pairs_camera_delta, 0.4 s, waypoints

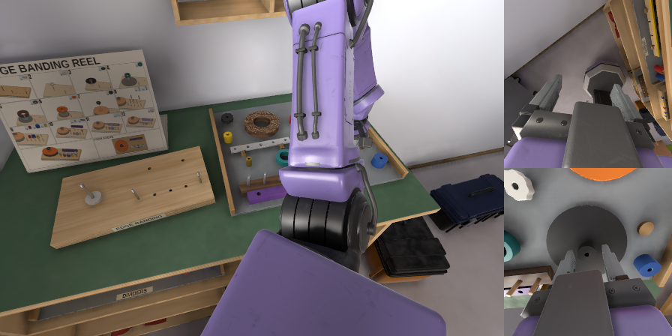R 267 -45 742, 0 63 77, 96 -23 19, 52. L -464 386 245, 0 63 77, 47 -68 56, 94. Base. Head -62 51. Camera 1384, 0 -63 -78

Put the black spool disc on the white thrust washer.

R: position x=+0 y=+5 z=+6 rotation rx=+0.1 ry=+0.1 rz=+0.0 | L: position x=+0 y=+0 z=+0 | base forward=+0 left=+0 turn_left=+0.0
